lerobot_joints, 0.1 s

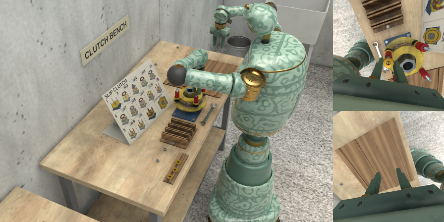R joints 120 80 -113 119 -120 109 -76, 369 -390 216, 0 0 -100, -98 20 0, 43. L joints 106 27 -104 123 121 -91 2, 339 72 178, 0 -1 -100, 86 -50 0, 29. Torso joints 406. Base. Camera -143 1514 1273, 32 -70 -63, -91 -41 -1
{"right_j1.pos": 119.6, "right_j2.pos": 79.9, "right_j3.pos": -112.8, "right_j4.pos": 118.8, "right_j5.pos": -120.4, "right_j6.pos": 109.4, "right_j7.pos": -75.8, "right_grip.pos": 39, "left_j1.pos": 105.7, "left_j2.pos": 26.5, "left_j3.pos": -104.1, "left_j4.pos": 123.2, "left_j5.pos": 120.9, "left_j6.pos": -91.5, "left_j7.pos": 1.9, "left_grip.pos": 26, "t1.pos": 405.6, "forward.pos": 0.0, "left.pos": 0.0, "turn_left.pos": 0.0}

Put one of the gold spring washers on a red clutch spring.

{"right_j1.pos": 119.6, "right_j2.pos": 79.9, "right_j3.pos": -112.8, "right_j4.pos": 118.8, "right_j5.pos": -120.4, "right_j6.pos": 109.4, "right_j7.pos": -75.8, "right_grip.pos": 39, "left_j1.pos": 104.9, "left_j2.pos": 26.0, "left_j3.pos": -104.7, "left_j4.pos": 122.6, "left_j5.pos": 120.3, "left_j6.pos": -91.4, "left_j7.pos": 1.9, "left_grip.pos": 0, "t1.pos": 405.6, "forward.pos": 0.0, "left.pos": 0.1, "turn_left.pos": 0.0}
